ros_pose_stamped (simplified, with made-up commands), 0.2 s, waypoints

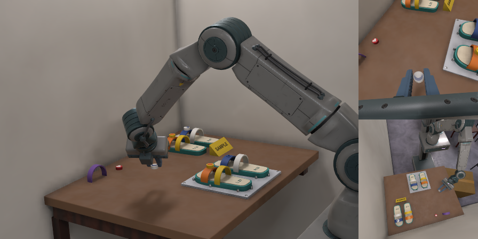R 696 -119 86, 29 -64 -71, -91 -41 0, 21. Base. Camera -275 1163 665, 54 -79 -27, -83 -55 -5
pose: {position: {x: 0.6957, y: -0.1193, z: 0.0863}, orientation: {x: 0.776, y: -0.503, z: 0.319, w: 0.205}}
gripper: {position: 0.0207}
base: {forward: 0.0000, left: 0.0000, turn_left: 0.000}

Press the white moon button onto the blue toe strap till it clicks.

pose: {position: {x: 0.6875, y: -0.1405, z: 0.0913}, orientation: {x: 0.816, y: -0.437, z: 0.335, w: 0.178}}
gripper: {position: 0.0000}
